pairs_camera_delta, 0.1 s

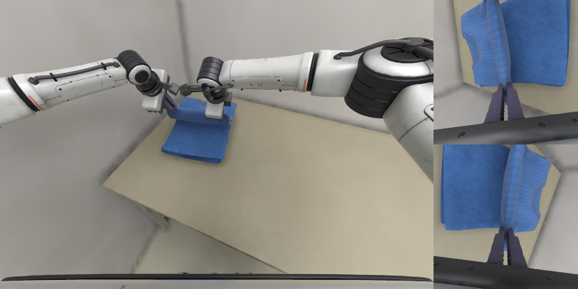R 14 -119 624, 9 16 98, 16 -98 15, 7. L -178 -146 646, 10 16 98, -16 98 -15, 7. Base. Head 0 50. Camera 1369, 0 -64 -77

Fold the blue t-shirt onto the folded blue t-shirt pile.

R: position x=-3 y=+21 z=+3 rotation rx=-2.5 ry=-0.4 rz=+0.3 grip=-3 | L: position x=-3 y=+20 z=+3 rotation rx=-2.5 ry=-0.4 rz=+0.3 grip=-2 | base forward=+0 left=+0 turn_left=+0.0
